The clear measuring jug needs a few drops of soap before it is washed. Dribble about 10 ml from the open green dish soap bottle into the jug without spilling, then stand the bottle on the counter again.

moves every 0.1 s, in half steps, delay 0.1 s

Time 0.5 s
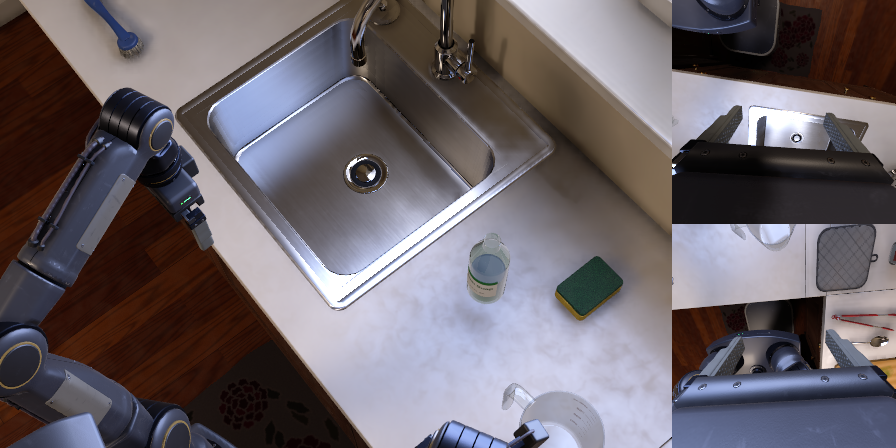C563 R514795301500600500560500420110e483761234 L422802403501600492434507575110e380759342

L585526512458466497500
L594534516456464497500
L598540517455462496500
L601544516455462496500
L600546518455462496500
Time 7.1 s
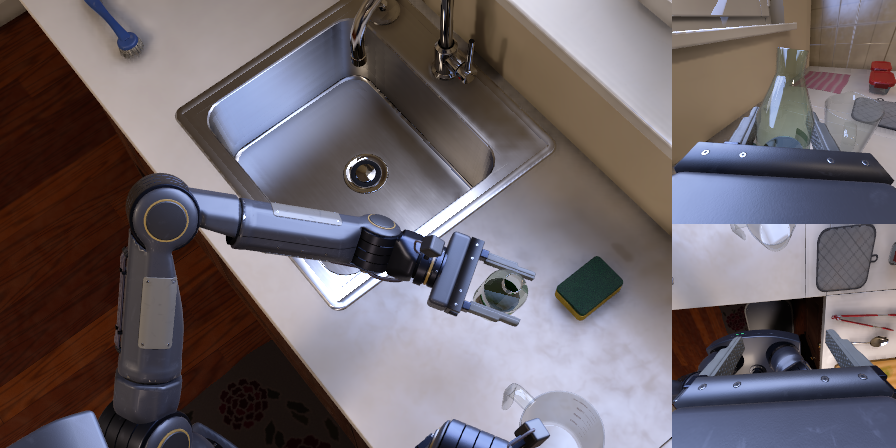C563 R514795301500600500560500420110e483761234 L543831377593517467464520409060e417787398

L509486463531492507500
L507488470524492505500
L506498472519496507500e504526523
L503500474519498507500e508560548
L507492470526496505500e517544530
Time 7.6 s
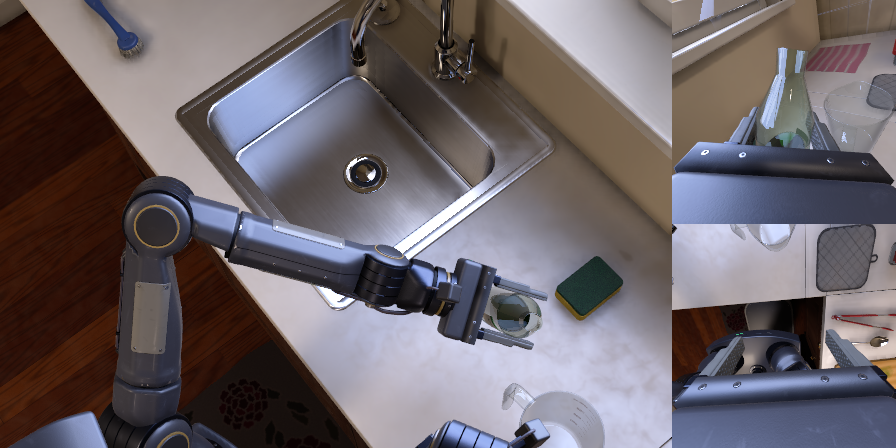C563 R514795301500600500560500420110e483761234 L546828369593530479468540414060e418785396

L511484470535492504500
L514486456540494508500
L515492454539494510500
L513498460535496509500
L511502466531498507500
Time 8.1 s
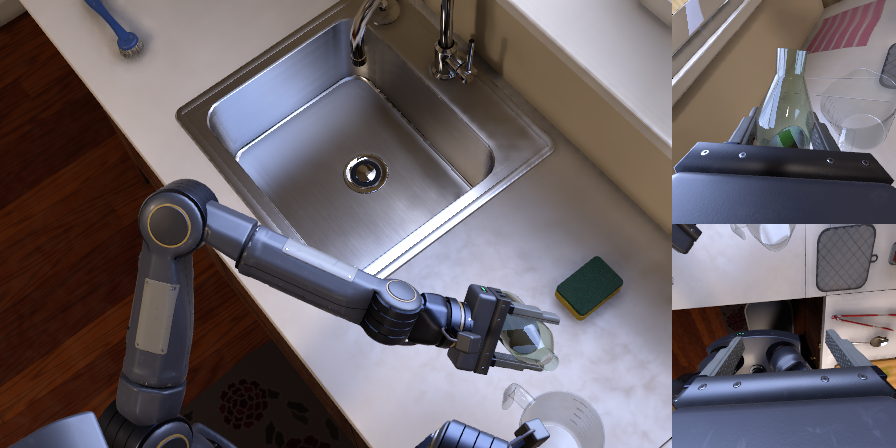C563 R514795301500600500560500420110e483761234 L549826360591540494468561427060e425787395

L507504475523498506500
L505504481517498506500
L500502487
hold
hold
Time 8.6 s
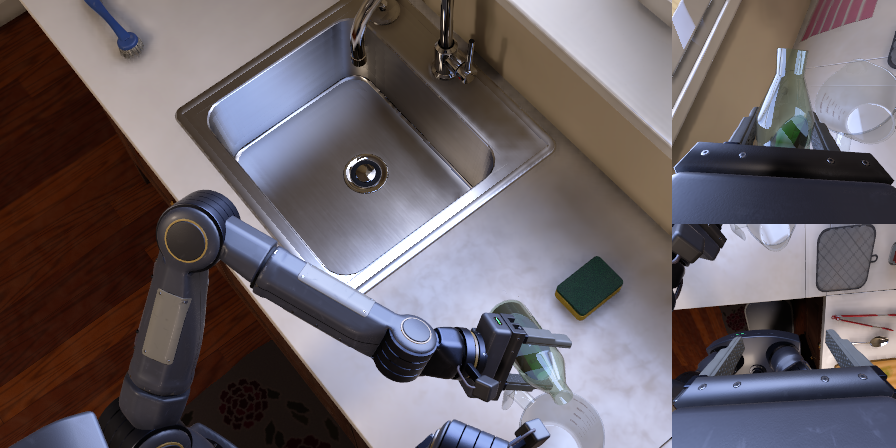C563 R514795301500600500560500420110e483761234 L551827353589545503466572439060e432784389

L498498499502500501500
hold
hold
hold
hold
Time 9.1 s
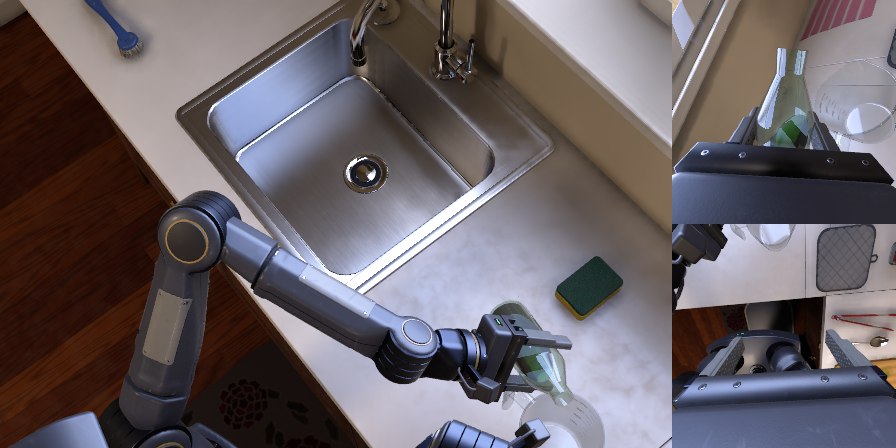C563 R514795301500600500560500420110e483761234 L551827353589545503466572440060e432784389

L496498500
hold
L496498500
hold
hold
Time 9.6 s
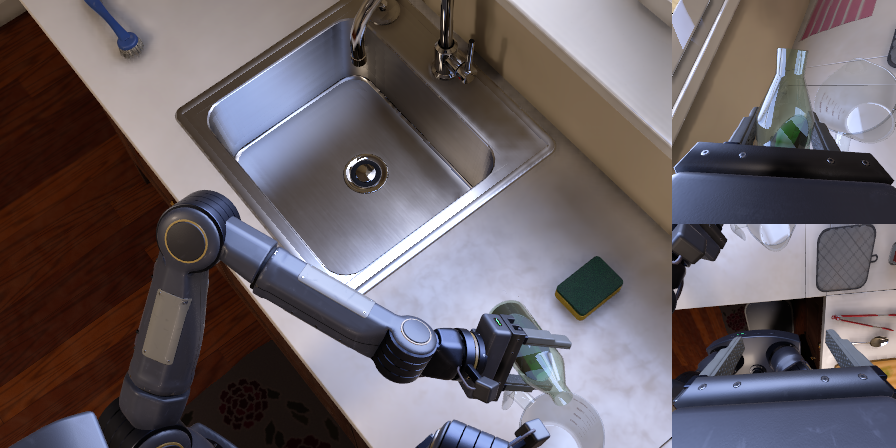C563 R514795301500600500560500420110e483761234 L551827354589545503466572440060e432784389

L497506501509500503500
L499514504517500506500
L502518505526500510500
L504518506532500512500
L504518506533500514500
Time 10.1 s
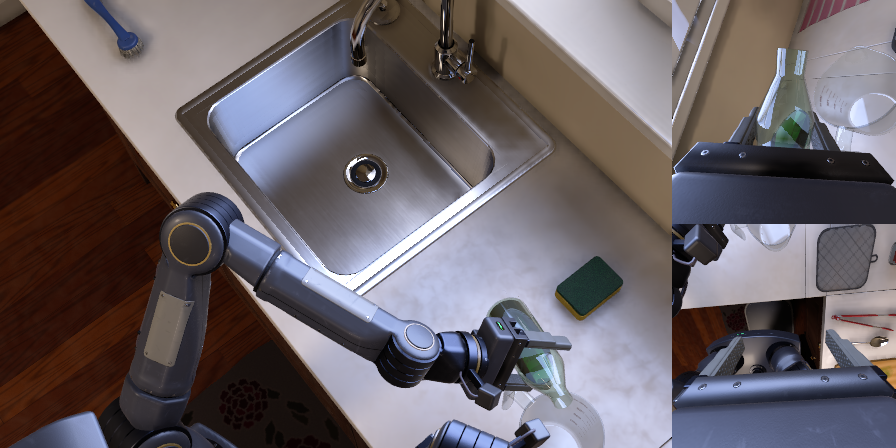C563 R514795301500600500560500420110e483761234 L551830354588547508463577447060e434783387

L505514504533500514500e530500483
L503508503532500512500
L502504501528500510500
R496500499 L498502499526500510500
L496498499523500508500
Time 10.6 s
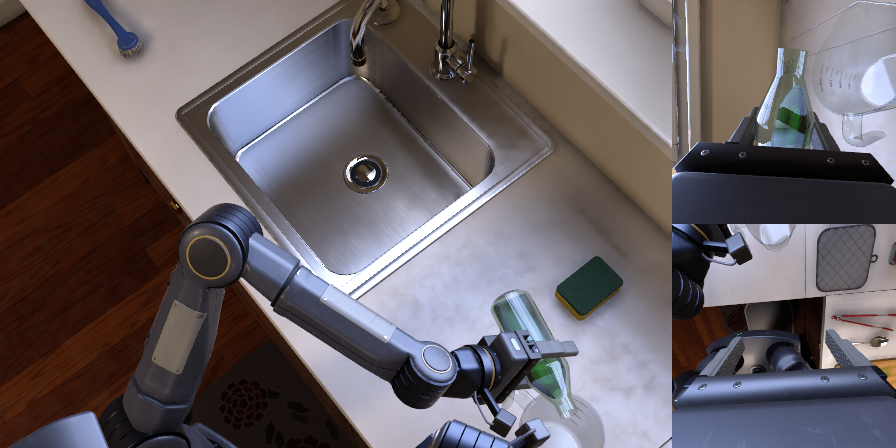C563 R514795301500600500560500420110e483761234 L553834356582552522455584470060e440782382

L498496499517500506500
L498494499511500504500
hold
hold
hold
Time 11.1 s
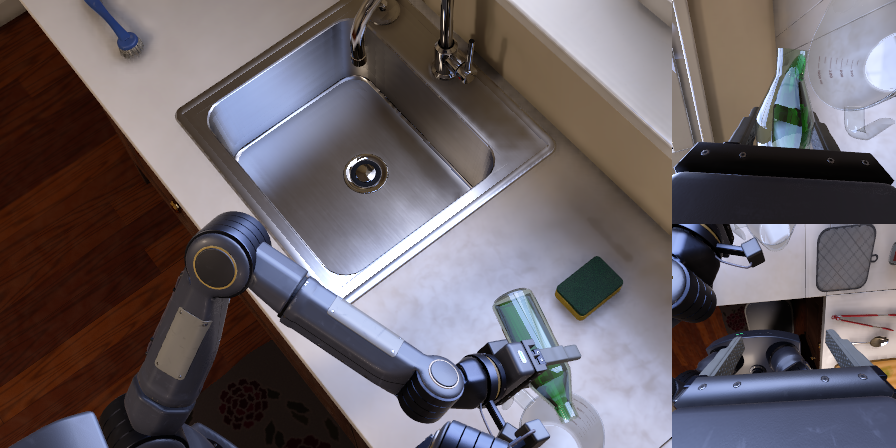C563 R514795301500600500560500420110e483761234 L553834355580553529451585481060e442781379

hold
hold
hold
hold
hold
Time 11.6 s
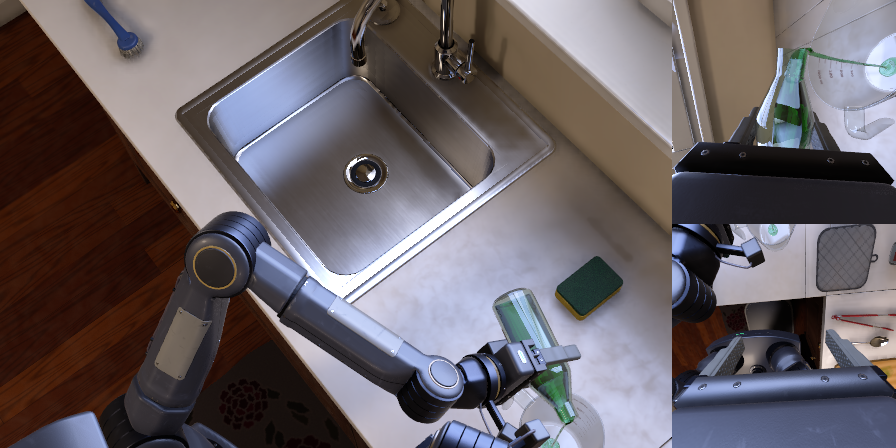C563 R514795301500600500560500420110e483761234 L553834355580553529451585481060e442781379

hold
L496496499500500500500
L496498499489500496500
L497498501476500491500
L497496503468500488500
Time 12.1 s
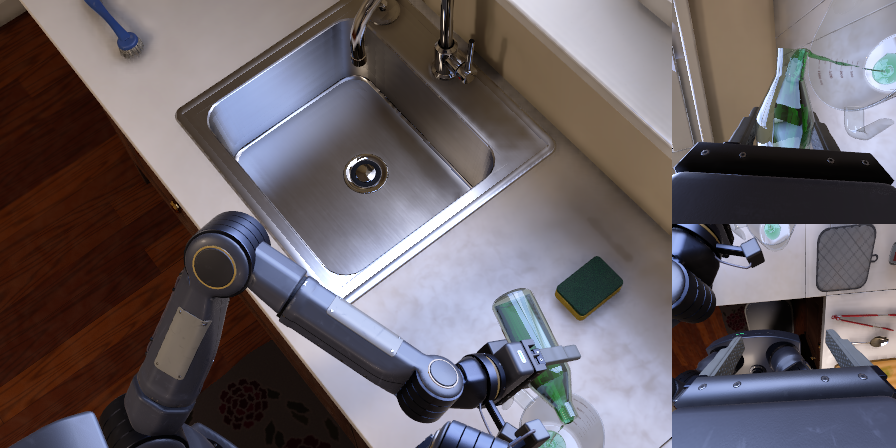C563 R514795301500600500560500420110e483761234 L553834355580553527451585479060e442781379

L497492501467500486500
L497486497467500486500
L498482495466500488500
L500476494468500488500
L500476494473500488500
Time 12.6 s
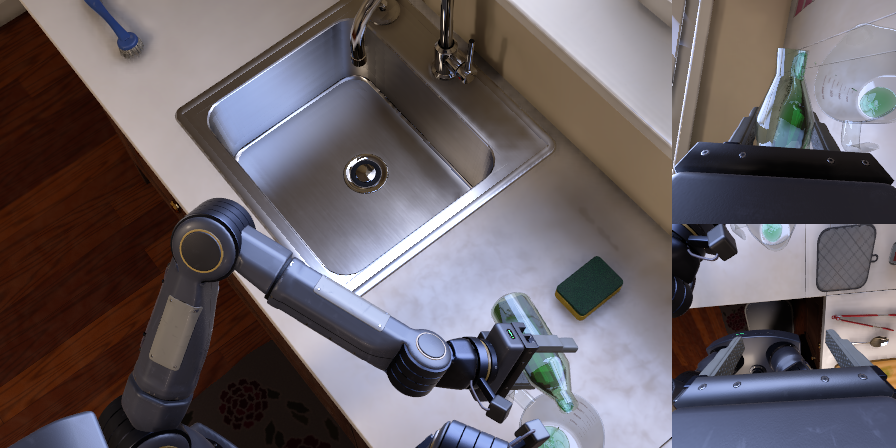C563 R514795301500600500560500420110e483761234 L553832355586550512460579454060e436783386

L500478496480500491500
L497482497485500494500e493510514
L499488497491500497500e497510509
Le500506504
hold
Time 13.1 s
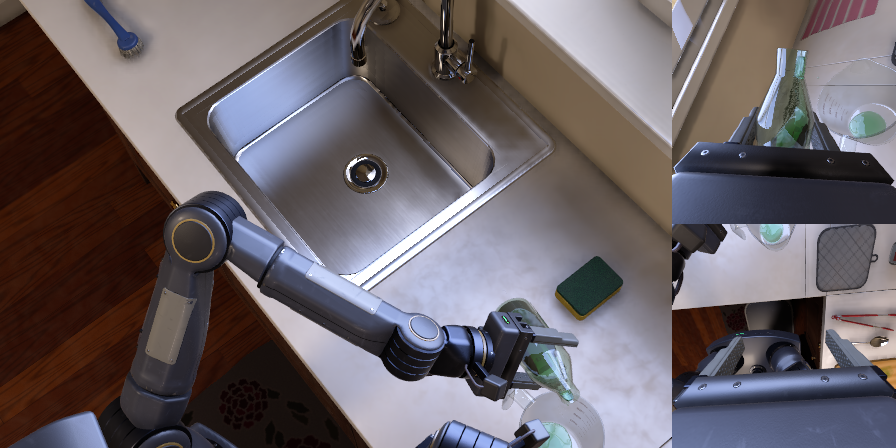C563 R514795301500600500560500420110e483761234 L553827354589545503466572440060e434785389

L496498499
hold
hold
L497496503498500499500
L493494508492500497500
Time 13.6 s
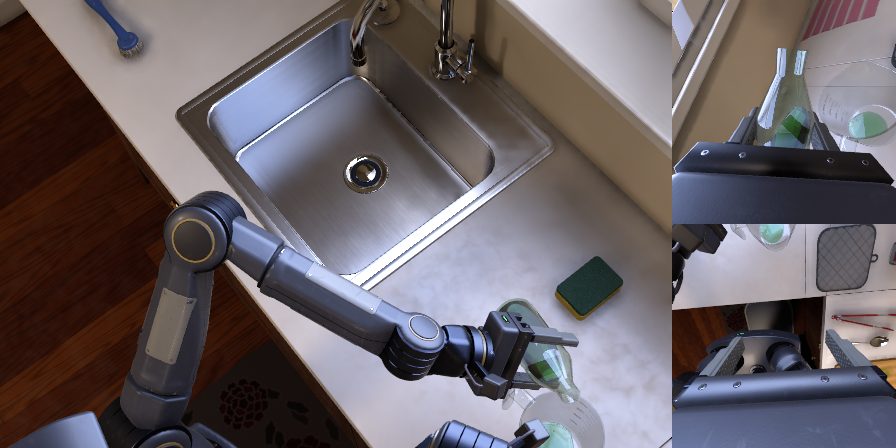C563 R514795301500600500560500420110e483761234 L553827354589545503466572439060e434785389

L489492517487500495500
L487492525481502493500
L484494531473502492500
L482498536467504490500
L481500540465504491500
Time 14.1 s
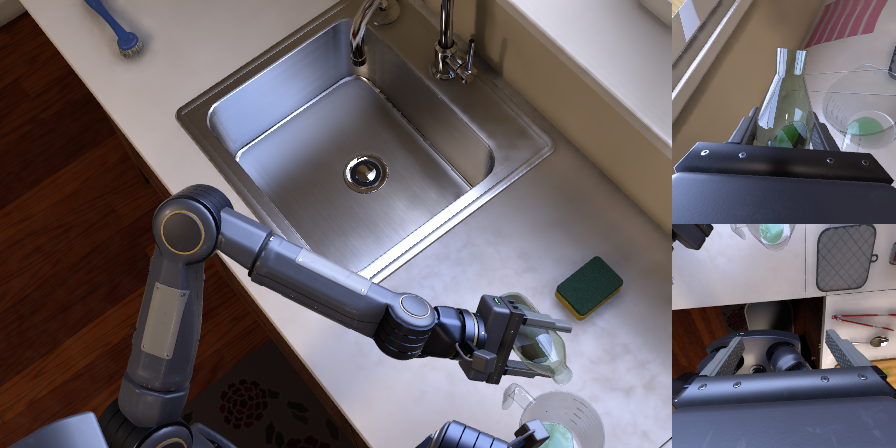C563 R514795301500600500560500420110e483761234 L552826359591541496468564430060e428787394

L482504538465506491500
L482506538465508491500e465534536
L482508538465508491500e468564552
L481510540463508491500
L482512538463510491500
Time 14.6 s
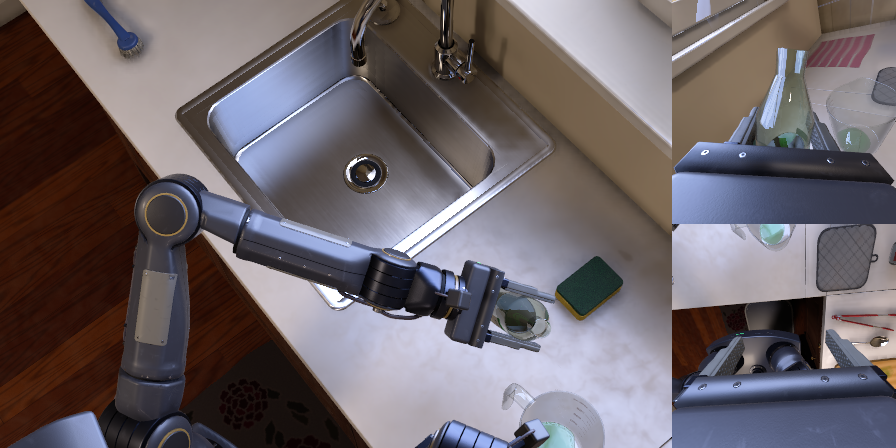C563 R514795301500600500560500420110e483761234 L548828369593531479468541415060e419796404

L481514540466512489500
L480514544466512489500
L479516546466514489500
L479520550466514489500
L479530558470518489500
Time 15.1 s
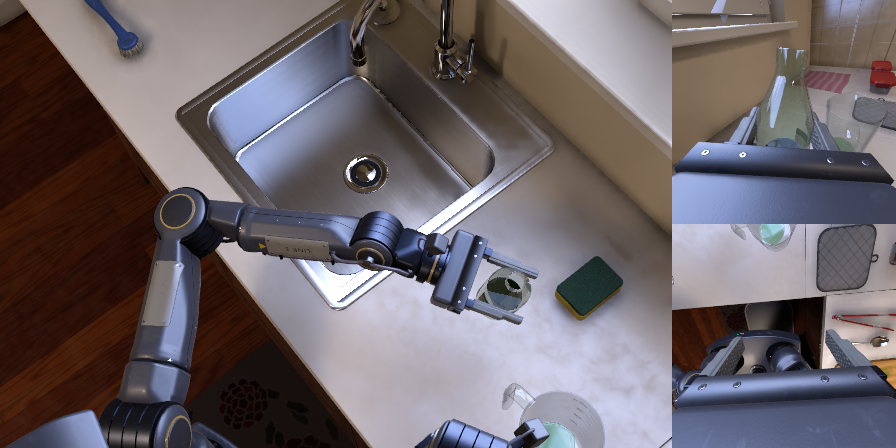C563 R514795302500600500560500420110e483761234 L543832381592514463461514409060e414841417

L476540566476520489500
L478554566484518492500
L486558555492514497500
L499498497502500501500
L499500504502500501500
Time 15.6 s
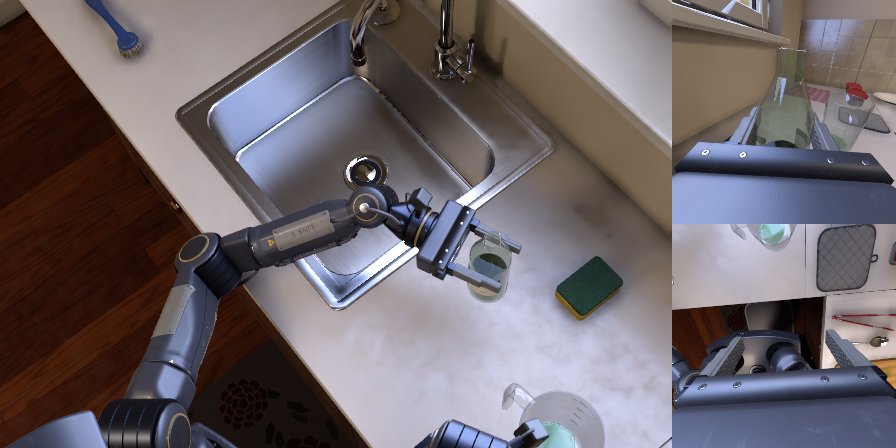C563 R513795301500600500560500420110e483761234 L539840394587501450450501413060e416868412

hold
hold
L500498496
L498498499
hold
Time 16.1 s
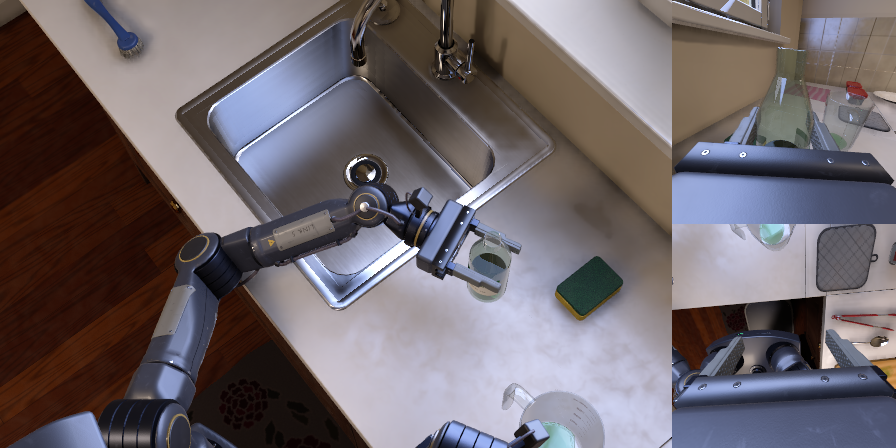C563 R514795301500600500560500420110e483761234 L539840395587501450450502413060e416868412

L498498499500500500500e496488505
Le493484506
hold
hold
hold
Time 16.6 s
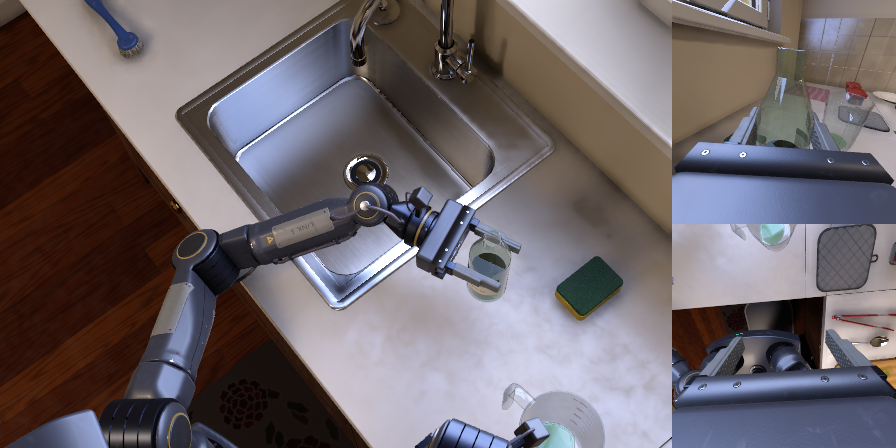C563 R514795302500600500560500420110e483761234 L539840395587501450450501413060e415867413

hold
L499498497500498500500
L500496500500492500500
L501494503500484500500
L501492509500474500500
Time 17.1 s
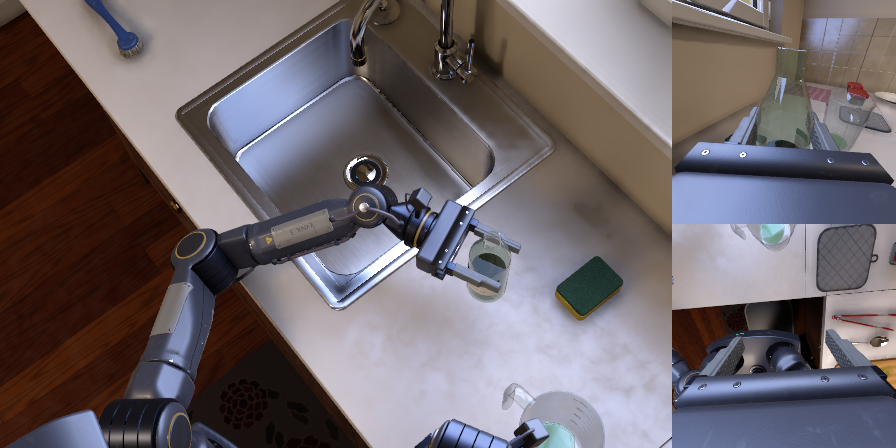C563 R514795302500600500560500420110e483761234 L539840395588501452452501412060e414866413

L504492512498468499500
L504500518498464499500
L503510520498464499500
L501530526500468500500
L501548526500474500500
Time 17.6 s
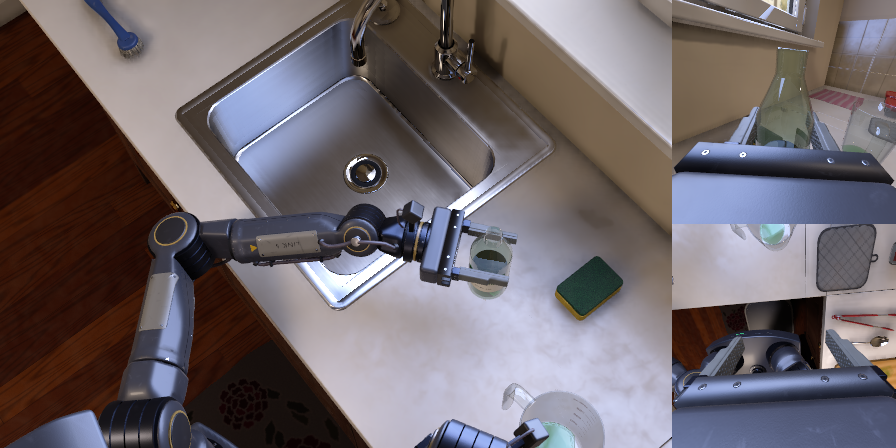C563 R513795301500600500560500420110e482761234 L540840399597500477477500403060e406855417

L501556520500484500500
L500552511
L500540504
L500526500
L499514497
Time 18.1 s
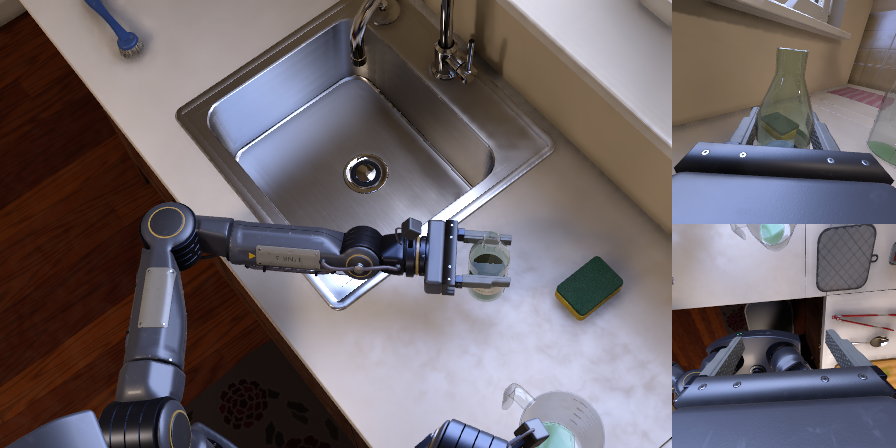C563 R514795302500600500560500420110e483761234 L540853403599500490490500401060e404851418

hold
hold
hold
L499498497500500500500
hold
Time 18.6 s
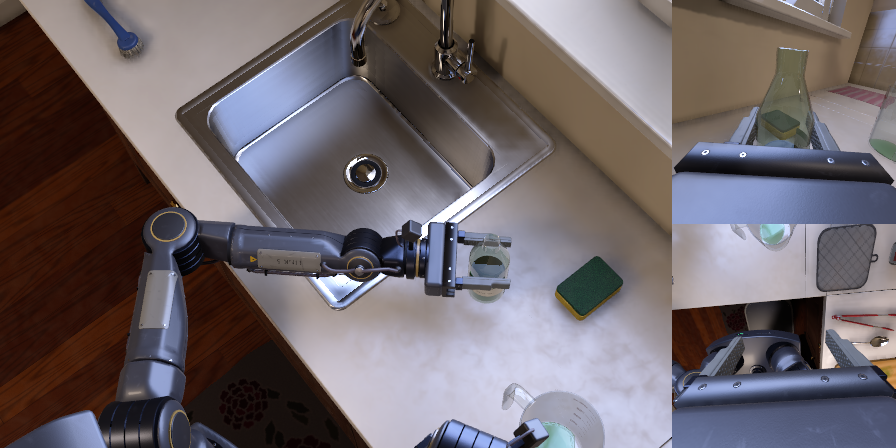C563 R513795301500600500560500420110e483761234 L541854403600500490490500400060e404853417

hold
hold
hold
hold
hold
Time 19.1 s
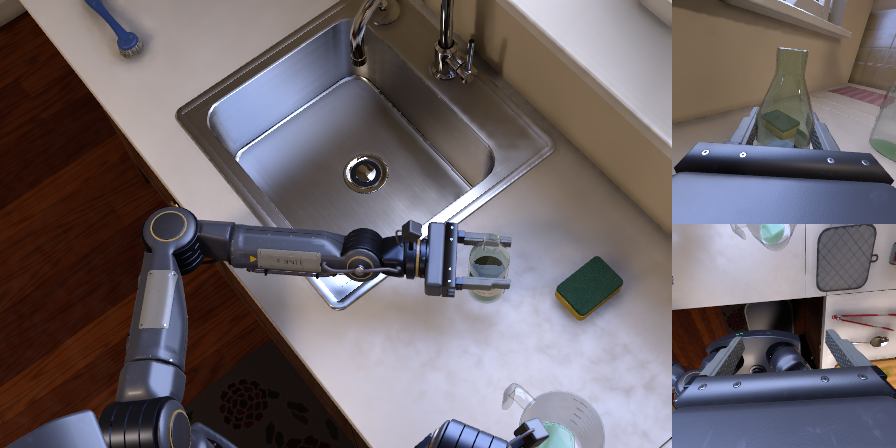C563 R513795302500600500560500420110e483761234 L541854403600500490490500400060e404853417

hold
L499498497500500500525
hold
hold
hold
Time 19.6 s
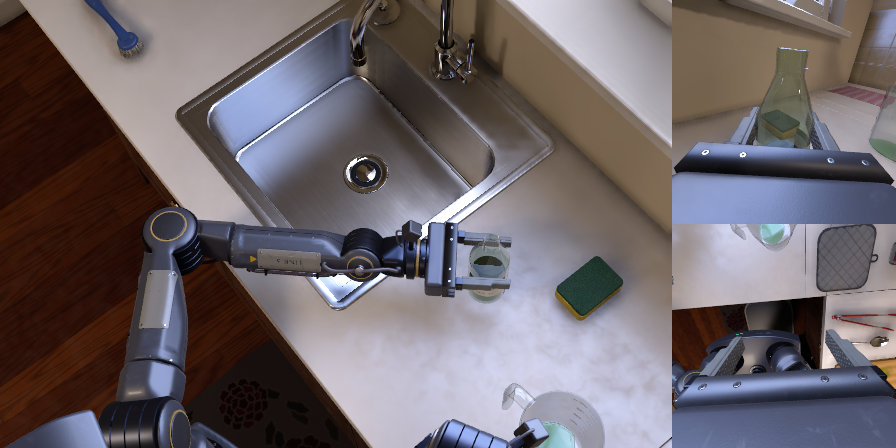C563 R513795302500600500560500420110e483761234 L541854403599500490490501401060e404853417

hold
hold
L494498500500500500508
L477500500
L454502502500500500517
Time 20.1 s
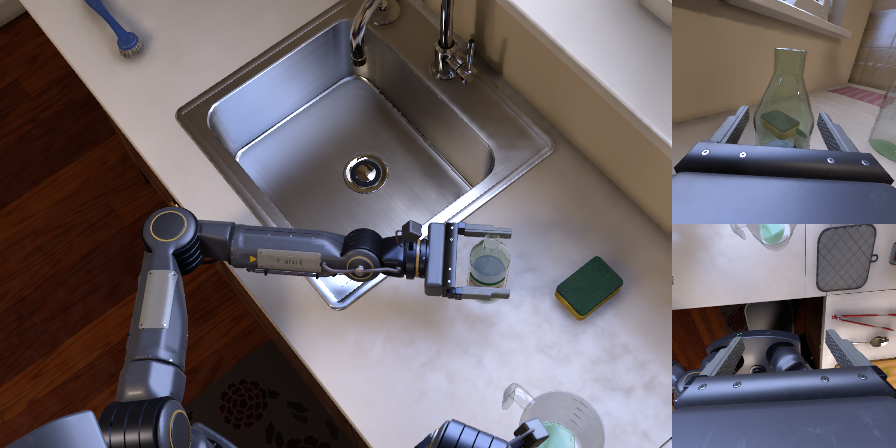C563 R514795301500600500560500420110e483761234 L540854403599500490490500401093e404853417

L428498503
L411492505
L402482506
L406478506
L425478502
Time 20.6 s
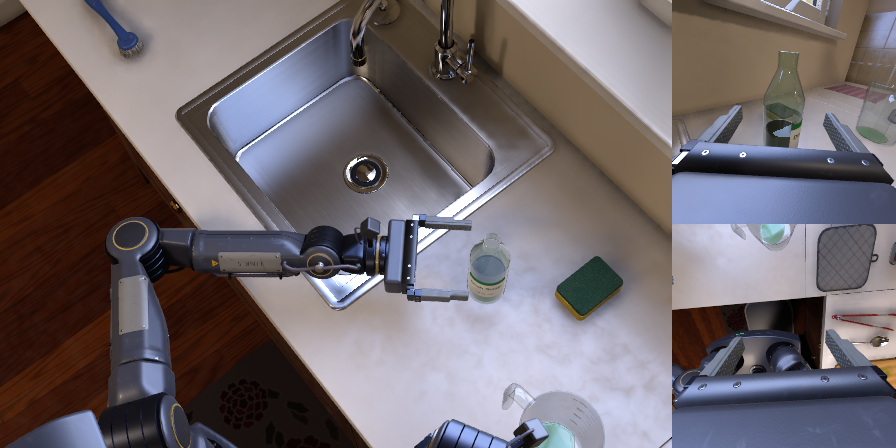C563 R513795302500600500560500420110e483761234 L522853405600500490490500400110e386858415

L447482500
L475490499
hold
hold
hold
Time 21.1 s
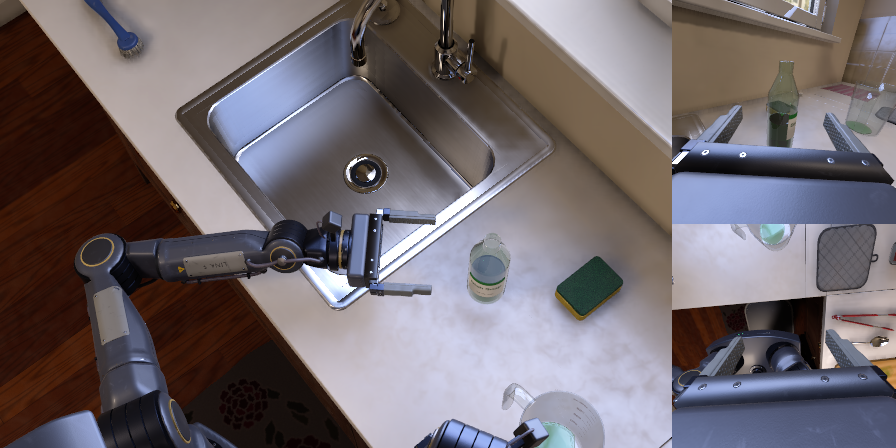C563 R513795302500600500560500420110e483761234 L510850406600500490490500400110e375862411

hold
hold
L500496496
L501496496
hold
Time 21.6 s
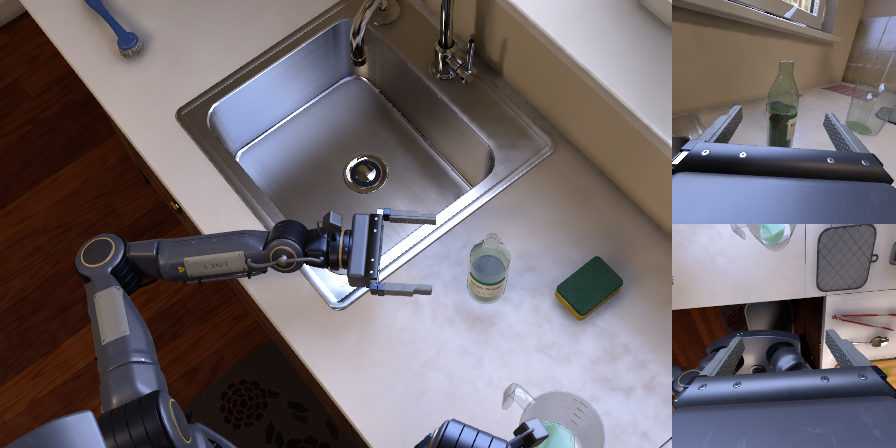C563 R513795302500600500560500420110e483761234 L511850406600500490490500400110e375862411

hold
hold
hold
hold
hold
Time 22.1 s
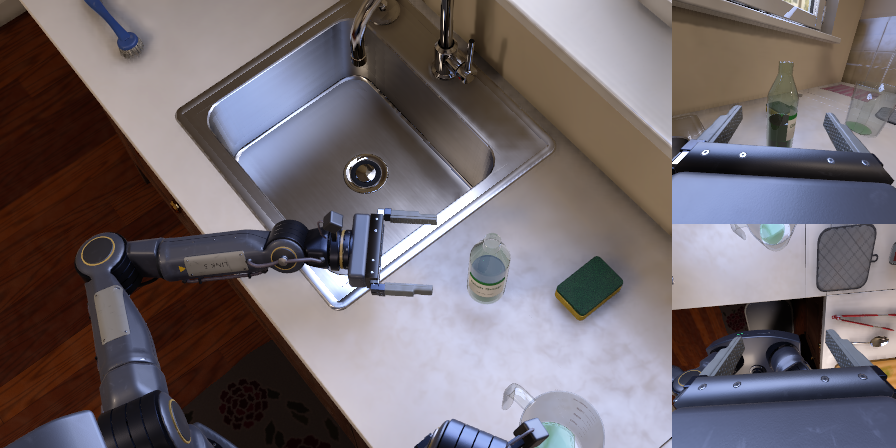C563 R513795302500600500560500420110e483761234 L511850406599500490490500401110e375862411

hold
hold
hold
hold
hold
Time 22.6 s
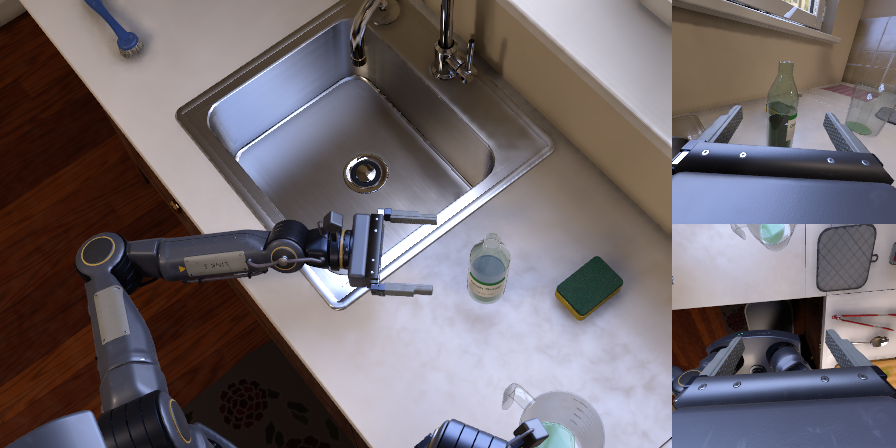C563 R513795302500600500560500420110e483761234 L511850406599500490490500401110e375862411

hold
hold
hold
hold
hold
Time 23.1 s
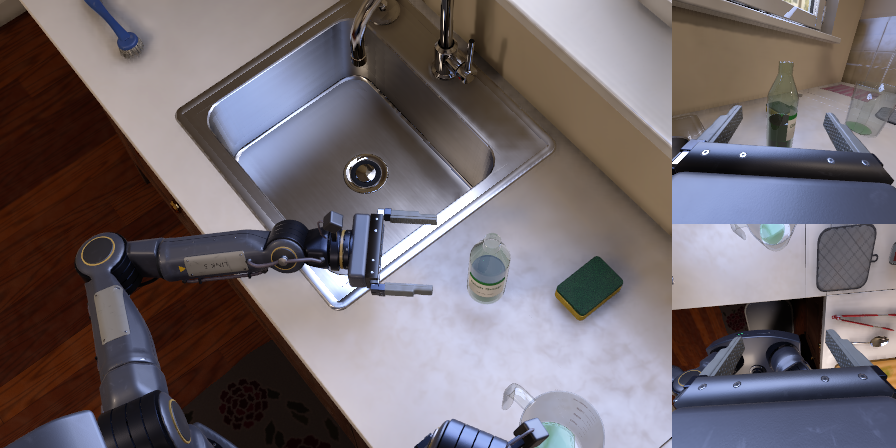C563 R513795302500600500560500420110e483761234 L511850406599500490490500401110e375862411

done
